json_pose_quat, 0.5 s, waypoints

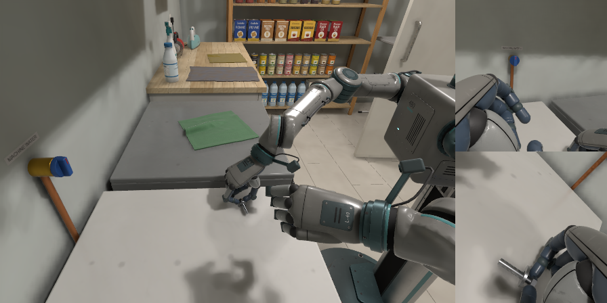R 599 264 1, -1 3 -100, 87 49 0, 0, tips 18 35 104, 19 60 104, 7 32 70, -8 29 64, -17 31 57. L 507 407 178, 38 -67 -64, -92 -22 -32, 8, tips 17 -28 104, 18 -67 105, 6 -36 86, -9 -31 78, -18 -32 70. Camera 557 735 488, 14 -82 -56, -98 -18 1
{"right": {"position": [0.599, 0.264, 0.001], "rotation": [0.012, -0.505, -0.863, -0.010], "gripper": 0.000, "thumb": [0.018, 0.035, 0.104], "index": [0.019, 0.060, 0.104], "middle": [0.007, 0.032, 0.070], "ring": [-0.008, 0.029, 0.064], "little": [-0.017, 0.031, 0.057]}, "left": {"position": [0.507, 0.407, 0.178], "rotation": [0.130, 0.669, -0.610, 0.405], "gripper": 0.008, "thumb": [0.017, -0.028, 0.104], "index": [0.018, -0.067, 0.105], "middle": [0.006, -0.036, 0.086], "ring": [-0.009, -0.031, 0.078], "little": [-0.018, -0.032, 0.070]}}

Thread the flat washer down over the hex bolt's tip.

{"right": {"position": [0.599, 0.265, -0.001], "gripper": 0.001, "thumb": [0.018, 0.038, 0.102], "index": [0.020, 0.052, 0.101], "ring": [-0.008, 0.029, 0.062], "little": [-0.016, 0.031, 0.057]}, "left": {"position": [0.506, 0.407, 0.178], "thumb": [0.017, -0.028, 0.105], "index": [0.017, -0.066, 0.105], "ring": [-0.009, -0.031, 0.077]}}
